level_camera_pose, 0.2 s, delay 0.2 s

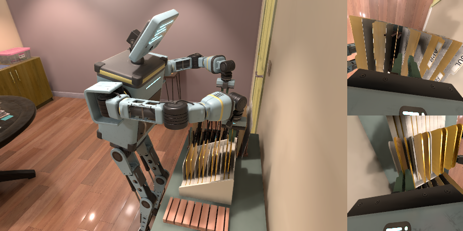R 255 665 912, -2 100 1, -96 -2 27, 4. L 301 642 1350, -4 100 1, 96 4 -28, 17. Base. Camera 1686, -2 49 87, 100 5 0
R564666478498600501404498527004 L575661588496600501596504472017 B500500500

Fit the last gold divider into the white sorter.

R564666479500600500404500527000
